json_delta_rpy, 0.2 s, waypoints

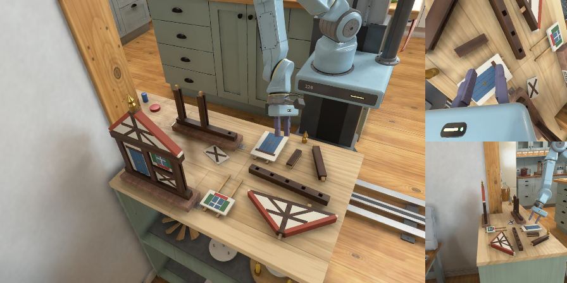R 540 -32 94, 56 28 -78, 81 -36 45, 36. Base. Camera 1226 212 716, -60 -44 -67, -52 85 -9

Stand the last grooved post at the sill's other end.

{"arm": {"position": {"x": 3.5, "y": 27.3, "z": -5.1}, "rotation": {"roll": 5.7, "pitch": 2.4, "yaw": -6.9}}}
